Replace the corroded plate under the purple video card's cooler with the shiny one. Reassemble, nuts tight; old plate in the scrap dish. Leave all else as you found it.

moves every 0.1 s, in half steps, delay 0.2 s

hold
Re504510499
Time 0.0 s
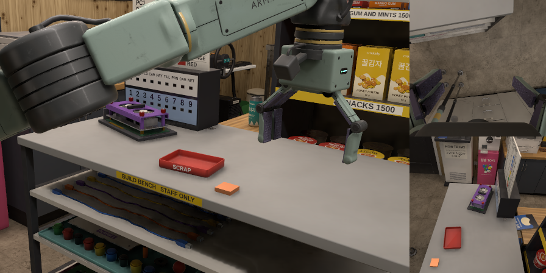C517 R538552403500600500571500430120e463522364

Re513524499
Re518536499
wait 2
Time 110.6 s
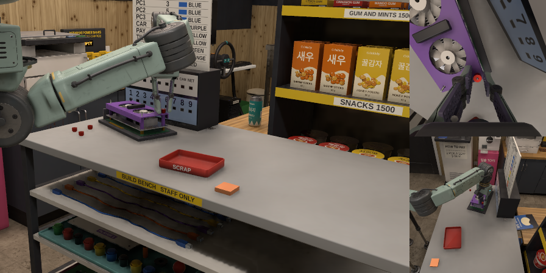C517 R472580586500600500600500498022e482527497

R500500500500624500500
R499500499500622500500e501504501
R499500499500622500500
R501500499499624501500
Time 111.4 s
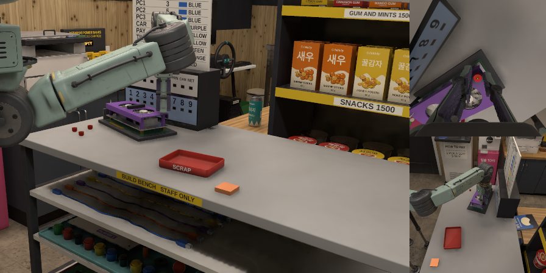C517 R472580586500600500475500403022e482527497

R499500499500572500500
R500500500500528500500
hold
hold
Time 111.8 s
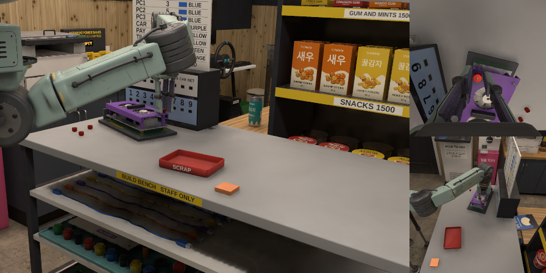C517 R472580586500600500436500423022e483527497

hold
hold
hold
hold
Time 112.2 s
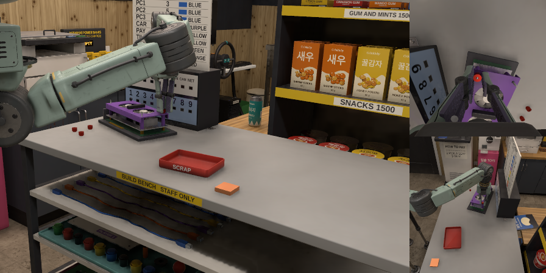C517 R471580586500600500437500423014e483527497

R500500500501450501500
R501500501501400501500e507522502
R501500501500378500500
R501500501501380499500e507524504
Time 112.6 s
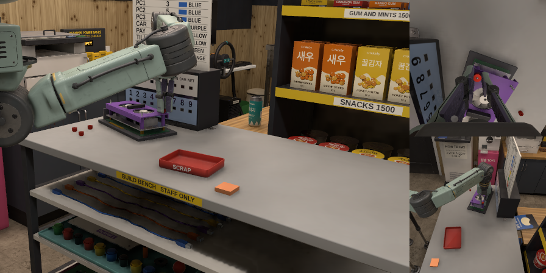C517 R472580586500600500468500405014e483529497

R501500501500376500500
R501500501500378500500e504518504
R501500501500378500500
R501500501500376500500e503516503
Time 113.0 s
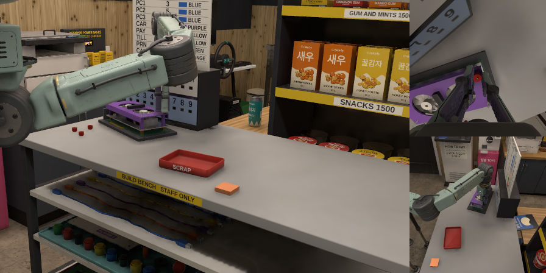C517 R472580586500600500563500422014e485534498

R500500503500378500500
R500500503500380500500e501514504
R500500503500378500500
R500500503501380501500e500498497
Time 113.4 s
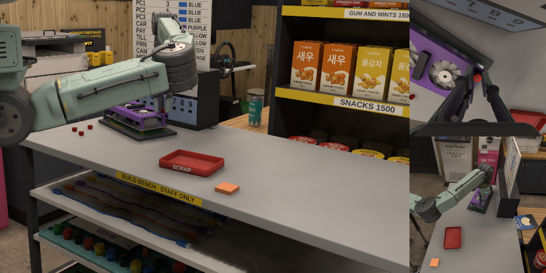C517 R472580586500600500599500490014e485538499

R501500501501376501500e499486496
R500500500501378499500
R499500501501376499500e501508501
R499500501500376500500
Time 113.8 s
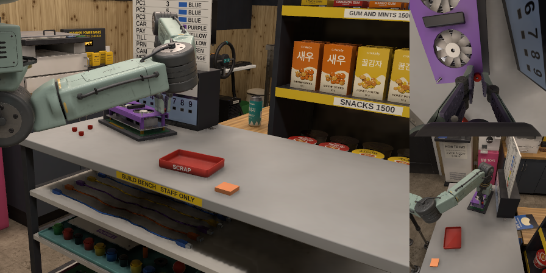C517 R472580586500600500571500571014e485538499

R499500501500376500500e497488497
R500500500500380500500e497482494
R500500500500378500500
R500500500500378500500e503514503
